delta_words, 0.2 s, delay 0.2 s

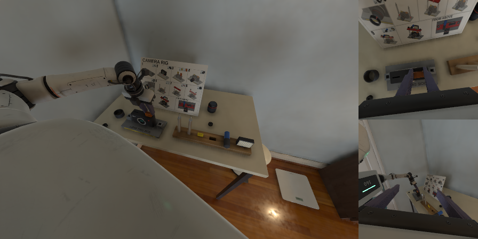R 355 165 106, -77 7 64, 62 34 71, 128. L -160 449 462, 9 96 26, 95 0 -33, 33. Base. Head 38 48. Camera 1360, 0 74 67, 100 0 0

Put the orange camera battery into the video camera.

R right 0 tipaway 0 L down 6 tipaway 0 open 13 B500500500
